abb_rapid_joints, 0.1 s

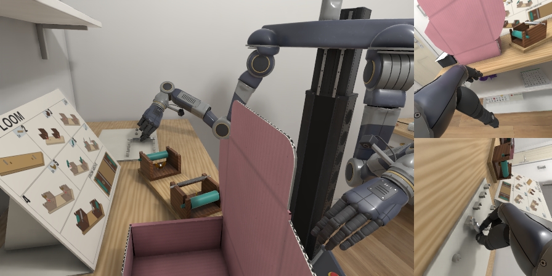R joints 55 28 6 85 48 -98 -120, 436 -512 29, 53 -31 -79, 51 86 0, 0, tips 15 35 125, 16 58 126, 6 44 69, -10 40 61, -21 40 55. L joints 35 7 -1 113 45 -88 -31, 442 257 48, 18 -31 -93, -95 20 -25, 96, tips 15 12 123, 21 -106 124, 4 -106 125, -13 -107 122, -28 -104 102. Torso joints 520. Base. Camera 926 368 391, -66 -67 -34, -72 69 3
T_ROB_R: MoveAbsJ [55.3,28.4,6.5,84.7,48.0,-98.4,-119.7], vmax, fine, tool0;
T_ROB_R: g_MoveTo 0.4;
T_ROB_R: Set_thumb [14.8,35.4,124.6];
T_ROB_R: Set_index [16.0,57.9,125.9];
T_ROB_R: Set_middle [6.2,43.6,69.1];
T_ROB_R: Set_ring [-10.0,39.9,61.2];
T_ROB_R: Set_little [-20.9,39.8,55.3];
T_ROB_L: MoveAbsJ [34.9,7.0,-0.8,113.4,45.1,-88.2,-30.6], vmax, fine, tool0;
T_ROB_L: g_MoveTo 96.0;
T_ROB_L: Set_thumb [15.0,12.0,123.1];
T_ROB_L: Set_index [21.1,-105.6,124.2];
T_ROB_L: Set_middle [4.0,-106.2,125.3];
T_ROB_L: Set_ring [-12.6,-106.9,121.5];
T_ROB_L: Set_little [-28.1,-104.4,102.2];
Set_torso [520.1];
Set_base [0.0,0.0,0.0];

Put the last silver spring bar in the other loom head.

T_ROB_R: MoveAbsJ [55.3,28.4,6.5,84.7,48.0,-98.5,-119.6], vmax, fine, tool0;
T_ROB_R: g_MoveTo 0.0;
T_ROB_R: Set_thumb [15.6,44.9,121.5];
T_ROB_R: Set_index [16.9,48.4,123.0];
T_ROB_R: Set_middle [6.2,43.5,66.5];
T_ROB_R: Set_ring [-10.1,40.4,58.5];
T_ROB_R: Set_little [-21.0,39.9,53.6];
Set_base [0.1,-0.1,0.0];
